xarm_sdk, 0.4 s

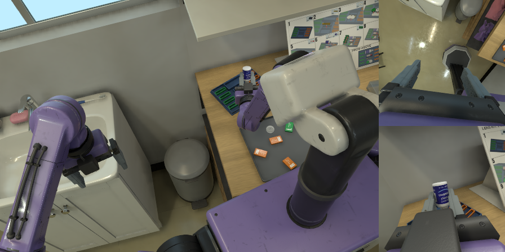R 656 -223 928, 89 -45 -3, -45 -89 0, 31. L 340 341 1205, 0 0 -100, 0 -100 0, 94. Base. Camera -71 197 1827, 56 -12 -82, -39 -91 -14
right.set_servo_cartesian([655.7, -223.1, 927.7, -179.4, -88.2, -27.4])
right.set_gripper_position(276)
left.set_servo_cartesian([339.6, 340.6, 1204.6, 179.9, 0.0, 0.0])
left.set_gripper_position(850)
base.move(0.0, 0.0, 0.0)

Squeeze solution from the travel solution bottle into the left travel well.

right.set_servo_cartesian([655.6, -223.0, 927.8, -179.3, -88.2, -27.5])
right.set_gripper_position(9)
left.set_servo_cartesian([339.6, 340.5, 1204.7, 179.9, 0.0, 0.0])
